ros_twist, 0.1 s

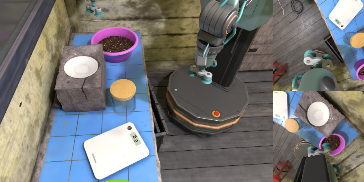R 611 -354 927, 14 1 -99, 11 -99 0, 40. L 604 120 883, 0 0 -100, 0 -100 0, 40. Camera 1067 274 1322, -50 -44 -75, -66 75 0

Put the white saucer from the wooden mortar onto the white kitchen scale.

right_twist: {linear: {x: 0.202, y: -0.029, z: 0.057}, angular: {x: 0.01, y: -0.47, z: 0.31}}
right_gripper: {position: 0.040}
left_twist: {linear: {x: 0.000, y: 0.000, z: 0.000}, angular: {x: 0.00, y: 0.00, z: 0.00}}
left_gripper: {position: 0.040}
